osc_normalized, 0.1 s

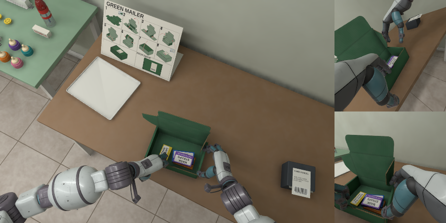R 635 -145 139, 6 50 -86, 99 5 9, 80, tips 21 8 153, 29 108 154, 6 108 155. L 528 39 95, 3 -2 -100, -86 51 -4, 80, tips 21 -7 153, 30 -107 155, 5 -109 155. Base. Camera 339 -92 1260, 37 14 -92, 37 -93 0

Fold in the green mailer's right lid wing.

[0.003, -0.049, 0.001, 0.000, 0.000, 0.000, -0.32, 0.000, 0.000, 0.000, 0.000, 0.000, 0.000, 0.000, 0.000, 0.000, 0.000, 0.000, 0.000, 0.000, 0.000, 0.000, -0.39, 0.000, 0.000, 0.000, 0.000, 0.000, 0.000, 0.000, 0.000, 0.000, 0.000, 0.000, 0.000]
